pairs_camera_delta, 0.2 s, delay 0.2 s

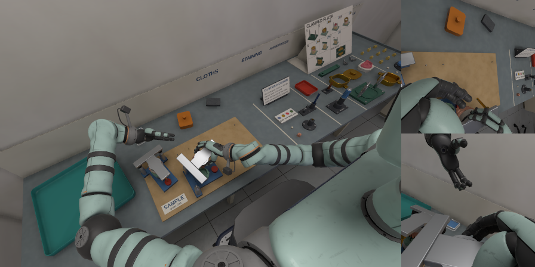R 6 93 727, -49 56 67, -59 -78 22, 47, tips 12 10 104, 21 70 105, 5 69 105. L -110 10 661, 99 9 -6, -5 -11 -99, 66, tips 13 0 104, 20 -78 105, 5 -78 105. Base. Camera 827, -8 -59 -80

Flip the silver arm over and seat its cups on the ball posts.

R: position x=-3 y=+6 z=+1 rotation rx=-13.7 ry=+0.9 rz=+9.4 grip=-15 thumb thumb_x=+6 thumb_y=+39 thumb_z=-13 index index_x=-2 index_y=-21 index_z=-4 middle middle_x=+0 middle_y=-17 middle_z=-4 | L: position x=+0 y=+0 z=+0 rotation rx=+0.0 ry=+0.0 rz=+0.1 grip=+1 thumb thumb_x=+0 thumb_y=+1 thumb_z=+0 index index_x=+0 index_y=+0 index_z=+0 middle middle_x=+0 middle_y=+0 middle_z=+0 | base forward=+0 left=+0 turn_left=+0.0
